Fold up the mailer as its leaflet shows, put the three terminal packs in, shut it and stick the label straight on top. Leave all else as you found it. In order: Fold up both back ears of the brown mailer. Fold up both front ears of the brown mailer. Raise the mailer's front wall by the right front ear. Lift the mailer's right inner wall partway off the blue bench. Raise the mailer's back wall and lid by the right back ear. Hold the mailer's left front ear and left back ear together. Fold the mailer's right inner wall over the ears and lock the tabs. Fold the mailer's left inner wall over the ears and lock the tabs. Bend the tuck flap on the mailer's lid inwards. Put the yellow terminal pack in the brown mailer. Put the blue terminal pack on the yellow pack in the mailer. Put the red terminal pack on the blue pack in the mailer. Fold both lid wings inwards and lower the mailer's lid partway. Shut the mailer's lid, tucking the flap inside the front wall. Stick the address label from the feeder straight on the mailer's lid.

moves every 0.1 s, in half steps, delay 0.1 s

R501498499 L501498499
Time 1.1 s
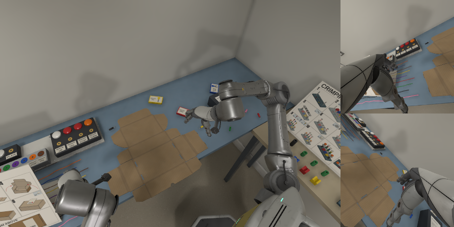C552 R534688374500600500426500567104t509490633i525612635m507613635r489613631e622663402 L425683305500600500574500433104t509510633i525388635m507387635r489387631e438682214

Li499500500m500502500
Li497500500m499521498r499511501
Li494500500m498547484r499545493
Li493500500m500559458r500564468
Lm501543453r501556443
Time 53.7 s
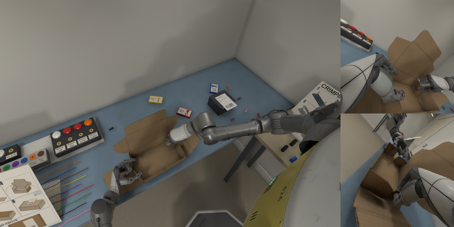C552 R507727375477595521407485466000t519544622i520557623m507549568r489547560e628679375 L464716339580524556556507417031t513481634i516414635m506453581r489456571e478683216

Rt501519491 Lt500504501
Rt501519491 Lt499504501
R500502500t501519491 L500504500t499504500
R500500500t501519490 L497504503501504502500t499505500
Rt501519490 L495504505501506502500
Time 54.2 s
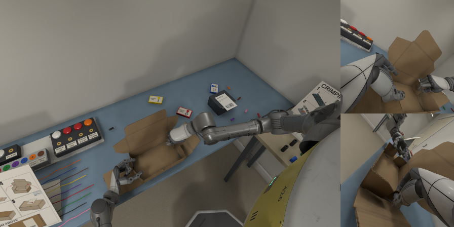C552 R507727375477595521407485466000t519544622i520557623m507549568r489547560e628679376 L464716339579524556556507417033t513482634i516414635m506453581r489456571e478683216

Rt501519490 L492504506502508501500
Rt501519490 L493508504499506498500
Rt501519490 L495512505491504495500
Rt501519490 L497516503485502494500
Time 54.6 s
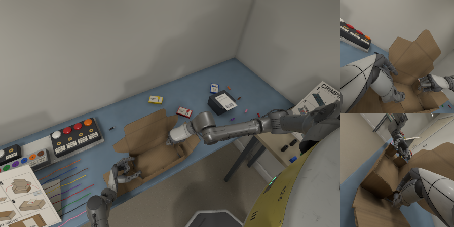C552 R506726375477595521407485466000t519544622i520557623m507549568r489547560e627679376 L462717340582524552552505415035t513485634i516414635m506453581r489456571e476682220

R500502500t501519490 L499518504486500492500
Rt500510496i501492496 L499516502490500493500t500501500
R501500498t500500501i500499500 L501514498494500498500
Rt500499500i500501500 Li498498500
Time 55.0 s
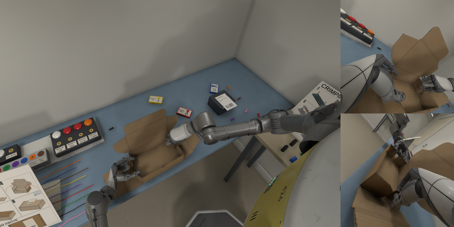C552 R507726375477595521407485466000t519544622i520557623m507549568r489547560e627679376 L462718342584524549551495414035t513485634i518416635m506453581r489456571e472680222

hold
Rt500499499i500501499 Li497496500
Ri500501500 Li496496500
Rt499495500i499505500m500500501 Li496495500
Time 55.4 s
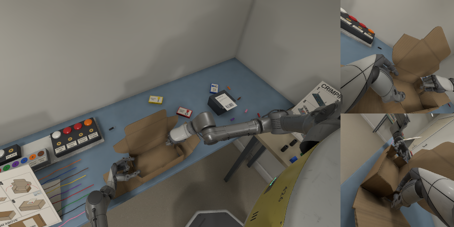C552 R507727375477595521407485466000t518542622i519559623m507549568r489547560e627679376 L462719342584524549551494414033t513485634i518417635m506453581r489456571e472679222

Rt499490500i499510500m500500502r500498505 Li496495500
Rt498488500i498512500m500498508r500497507 Lt500500499i495494500
Rm500499509r500498508
Rm500499508r500499506
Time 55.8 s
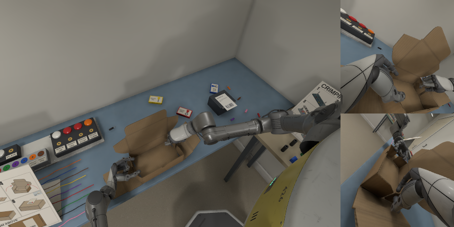C552 R507726375477595521407485466008t517533622i518568623m507548570r489545564e627679376 L462719341584525549551494414033t513484634i518417636m506453581r489456571e472679222

Rm500500505 Lt500501500i495494499
Rm500500503r500499502 Li495493499
Rr500500501
R500498500r500500501 Lt500501501i495492499
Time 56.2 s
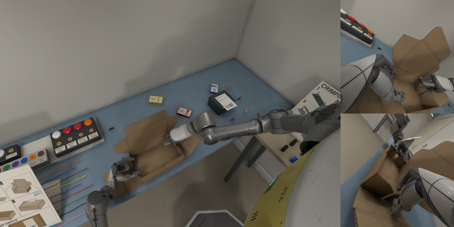C552 R507726375477595521407485466015t516529622i518573623m507547579r489544570e627679376 L462719341584525549551495414033t513484633i517417635m506453581r489456571e472680222

hold
R502484499 Li495492499
R504458495 Li495491499
R510436493498502501500t499496501i499504500
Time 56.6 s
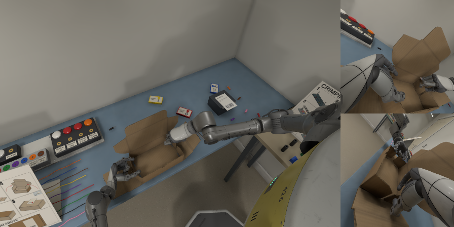C552 R507724375477595521407485466015t516529622i518573623m507547580r489544571e628679376 L462719341584525549551495414034t513485634i516416635m506453581r489456571e472680222

R521426491492504500500t499493501i499507500
R541426495486506498500t499490500i499509500 Li495491500
R563428503478510498500t499493500 Li495491500
R582440512473512499500 Lt500500499i495491500
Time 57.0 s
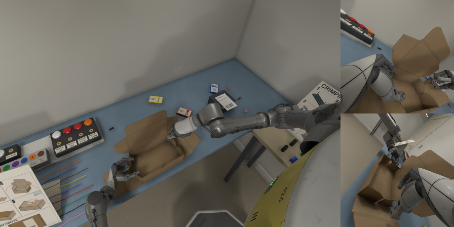C552 R511711373478596517406483470024t515523622i517579624m507547580r489544571e632675380 L462718341584524549551495414034t513484634i516415635m506453581r489456571e472680222

R592456526477510502500e601442512 Lt500499500
R597474540484506504500
R596492550490502506500 L502512499497500497500
R591508553496500507500 Lt500501500
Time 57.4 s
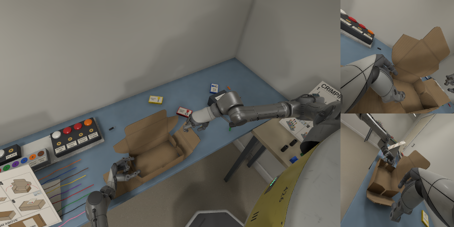C552 R532701379476597503405477479030t514519622i516582624m507547580r489544571e652663383 L462718341584525549552495414034t513484634i516413636m506453581r489456571e472680222

R585522553498500508500
R565538541498500506500
R537556523 Li498498499
R514566508 Lt500493499i500507499m500500498r500500499
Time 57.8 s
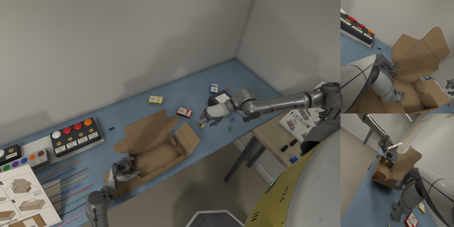C552 R548706388471596501406472479030t514519622i516582624m507547580r489544571e669645383 L462718341584524549552495415035t513484634i516413636m506453581r489456571e472680222

R502564501500500500500 Lt501486498i501514498m500500496r500500497
R497550497 Lt501483498i501516498
R499528496 L502508494t500491499i500506499m500500497r500500497
R501510496 Lt499500500i499500500m500500497r500500497
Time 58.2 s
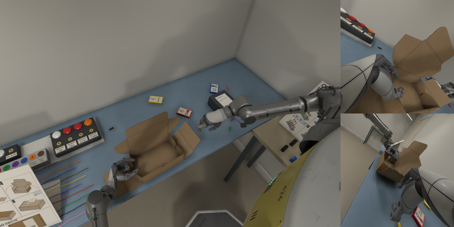C552 R548719389471596500406472480030t514519622i516582624m507547580r489544571e668649382 L462719342584524549552494415016t515472633i518426634m507453577r489456569e472680222

R501502496 Lt498506501i498495501m500500497r500500497
Lt498507501i498495501m500500497r500500497
Lt498507501i498495500m500500497r500499498
Lt498507501i498496500m500500499
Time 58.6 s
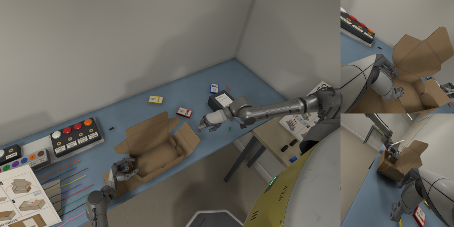C552 R549719389471596501406472480030t514519622i516582624m507547580r489544571e667650381 L462719342584524549551494414021t515474633i518422635m507453573r489456565e472680222

Li499495500m500500501r500499501
Lt499506500m500500503r500500502
R499498496 Lt499505500i498495500m500500503r500501503
Lt499505500m500500503r500501503
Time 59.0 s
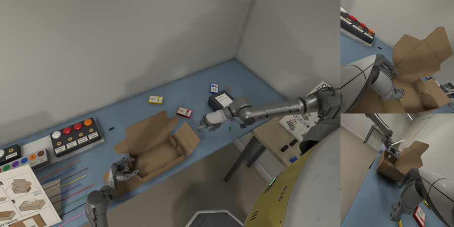C552 R548719389471596501406472480030t514519622i516582624m507547580r489544571e667650381 L461719342584524549551493414025t514478634i518420635m507453574r489455566e472679222

hold
Lm500500502r500500502
hold
R495498496
R475494485499496502500 Lm500500501
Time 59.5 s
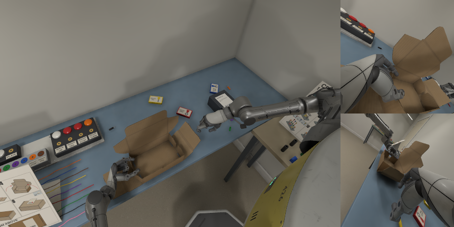C552 R548719389471596501406472480030t514519622i516582624m507547580r489544571e667650381 L461719342584524549551493414026t514478634i518419635m507453577r489456569e472679222

R452488472499492502500
R441476467501484504500 Lr500500501
R440468469500478506500e449498540
R442470471498474506500e443488548 Lt499504500
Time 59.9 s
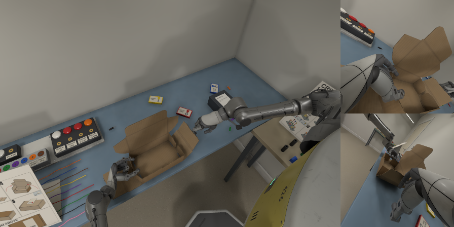C552 R540717384470595499408470474030t514519622i516582624m507547580r489544571e662654383 L461719342584524549551493414027t514479634i518419635m506453578r489456569e471679222

R440476471496474505500i500501500e436486551
R436484470496476507500e431490547
R436490468496476507500e429498538
R440496469496480505500e432506527
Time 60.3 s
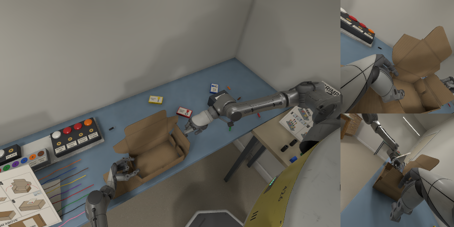C552 R527712378466594492416466458030t514519622i516583624m507547580r489544571e649652393 L461719342584524549551493414027t514479633i518419635m506453578r489456570e471680222

R446498470496486505500
R454502473498492506500
R459504474499496504500
R463512475497500503500
